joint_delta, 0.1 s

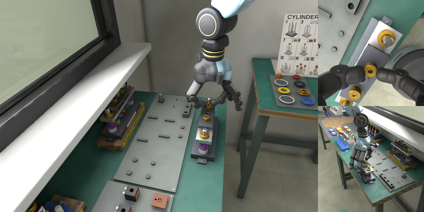R joints -5 45 -15 102 19 36 123, 726 -72 120, 0 0 -100, -82 -58 0, 15, tips 0 -21 158, 30 95 176, 0 18 161, -30 94 176. Torso joints 570. Camera 610 511 561, 37 -71 -60, -90 -42 -7

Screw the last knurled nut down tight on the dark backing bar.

R544495558498430492310503t500499500i500501499m500501500r500500500
